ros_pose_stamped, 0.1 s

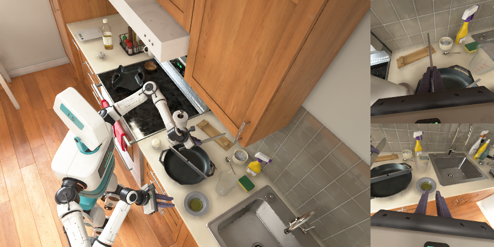R 514 -135 229, 71 28 -64, 37 -93 0, 23. L 611 286 190, 59 41 -70, 57 -82 0, 7. Base. Camera 524 -616 1473, -1 62 -78, 98 16 11
right_pose: {position: {x: 0.5141, y: -0.1350, z: 0.2286}, orientation: {x: -0.890, y: -0.173, z: -0.414, w: 0.079}}
right_gripper: {position: 0.0230}
left_pose: {position: {x: 0.6114, y: 0.2864, z: 0.1898}, orientation: {x: -0.880, y: -0.275, z: -0.370, w: 0.116}}
left_gripper: {position: 0.0074}
base: {forward: 0.0000, left: 0.0000, turn_left: 0.000}

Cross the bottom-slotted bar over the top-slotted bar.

right_pose: {position: {x: 0.5141, y: -0.1355, z: 0.2286}, orientation: {x: -0.890, y: -0.172, z: -0.415, w: 0.079}}
left_pose: {position: {x: 0.5979, y: 0.2635, z: 0.1815}, orientation: {x: -0.866, y: -0.312, z: -0.369, w: 0.131}}
left_gripper: {position: 0.0000}
base: {forward: 0.0001, left: 0.0000, turn_left: 0.000}
